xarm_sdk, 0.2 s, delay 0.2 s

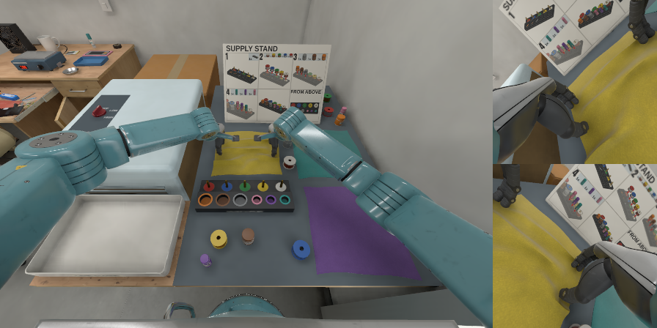R 644 -100 15, 0 0 -100, 100 0 0, 51, tips 16 16 124, 21 81 125, 5 82 125. L 644 100 15, 1 0 -100, -100 0 -1, 42, tips 15 -22 123, 21 -79 126, 4 -78 125. Base. Head 0 50. Camera 143 0 521, 64 0 -77, 0 -100 0
right.set_servo_cartesian([644.4, -100.3, 14.8, 180.0, 0.1, 89.9])
right.set_gripper_position(454)
right.move_thumb(15.7, 15.5, 124.3)
right.move_index(20.9, 81.3, 125.4)
right.move_middle(4.6, 82.3, 124.7)
left.set_servo_cartesian([644.4, 99.9, 15.0, -179.7, 0.0, -89.9])
left.set_gripper_position(372)
left.move_thumb(15.5, -21.6, 123.4)
left.move_index(20.7, -79.4, 125.6)
left.move_middle(4.1, -78.0, 124.6)
base.move(0.0, 0.0, 0.0)
head.move(0.1, 50.4)

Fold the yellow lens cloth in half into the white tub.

right.set_servo_cartesian([645.4, -100.0, 13.2, 180.0, 0.0, 90.0])
right.set_gripper_position(174)
right.move_thumb(15.7, 34.5, 121.7)
right.move_index(20.9, 68.1, 123.4)
right.move_middle(4.6, 71.9, 124.2)
left.set_servo_cartesian([644.0, 100.0, 13.0, -180.0, 0.0, -89.9])
left.set_gripper_position(444)
left.move_thumb(14.9, -14.3, 124.2)
left.move_index(21.7, -82.6, 125.4)
left.move_middle(4.1, -79.9, 125.2)
head.move(0.0, 50.4)
